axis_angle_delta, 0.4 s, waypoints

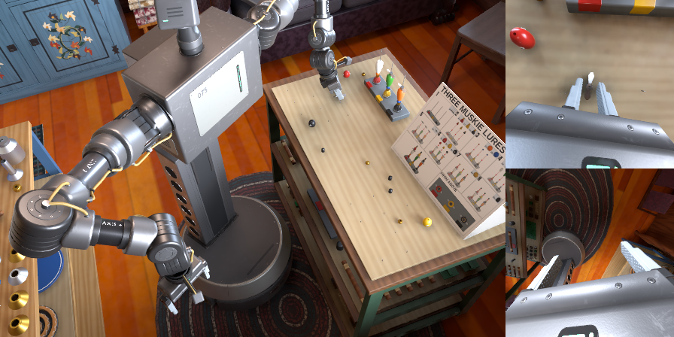R 366 -430 241, 0 0 -100, 0 -100 0, 110. L 173 585 31, 26 27 -93, 71 -70 0, 27. Base. Camera 857 -604 1355, -44 41 -80, 76 64 -9

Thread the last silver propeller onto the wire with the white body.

right position: -0.1 0.0 0.0
left position: 0.0 0.0 -0.4; rotation: 0.50 -0.75 -0.44 0.2
